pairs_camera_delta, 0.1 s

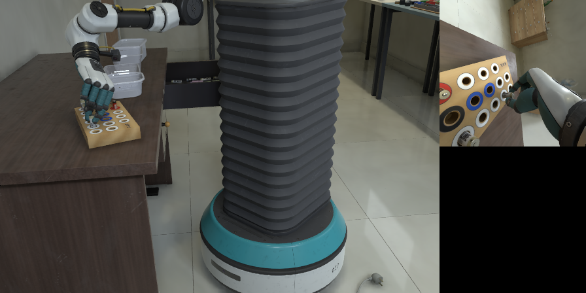R -309 -72 1008, -27 96 5, 77 25 -59, 3, tips 16 34 124, 16 59 126, 6 45 66, -10 42 59, -21 40 53. Base. Camera 1141, -3 -91 -42

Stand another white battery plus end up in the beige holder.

position x=+0 y=+0 z=-1 grip=-3 thumb thumb_x=+0 thumb_y=+2 thumb_z=+0 index index_x=+0 index_y=-2 index_z=+0 middle middle_x=+0 middle_y=+0 middle_z=+0 ring ring_x=+0 ring_y=+0 ring_z=-1 little little_x=+0 little_y=+0 little_z=-1 | base forward=+0 left=+0 turn_left=+0.0
